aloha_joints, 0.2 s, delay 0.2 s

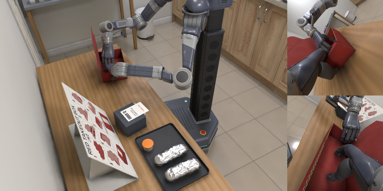R joints 25 45 -57 79 64 -78 -47, 501 -33 17, 1 0 -100, 19 98 0, 73, tips 16 2 124, 21 91 125, 5 89 125, -13 92 122, -27 94 107. L joints 53 54 -84 81 99 -56 -91, 526 106 24, 39 -25 -89, 11 97 -22, 3, tips 15 -42 121, 20 -60 125, 4 -61 124, -12 -61 121, -28 -64 109. Torso joints 586. Base. Camera 558 1266 916, -13 -73 -67, -97 24 -6
[0.923, 0.940, -1.461, 1.420, 1.727, -0.969, -1.583, 0.03, 0.015, -0.042, 0.121, 0.020, -0.060, 0.125, 0.004, -0.061, 0.124, -0.012, -0.061, 0.121, -0.028, -0.064, 0.109, 0.443, 0.781, -0.990, 1.376, 1.118, -1.358, -0.815, 0.76, 0.016, 0.002, 0.124, 0.021, 0.091, 0.125, 0.005, 0.089, 0.125, -0.013, 0.092, 0.122, -0.027, 0.094, 0.107, 0.586, 0.000, 0.000, 0.000]

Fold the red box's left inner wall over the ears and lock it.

[0.951, 0.972, -1.564, 1.593, 1.435, -0.809, -1.346, 0.07, 0.015, -0.039, 0.121, 0.021, -0.062, 0.125, 0.003, -0.063, 0.124, -0.012, -0.064, 0.122, -0.028, -0.066, 0.109, 0.444, 0.767, -0.995, 1.354, 1.112, -1.345, -0.834, 0.77, 0.015, 0.002, 0.124, 0.021, 0.092, 0.125, 0.005, 0.091, 0.126, -0.013, 0.093, 0.122, -0.028, 0.094, 0.108, 0.585, 0.000, 0.000, 0.000]
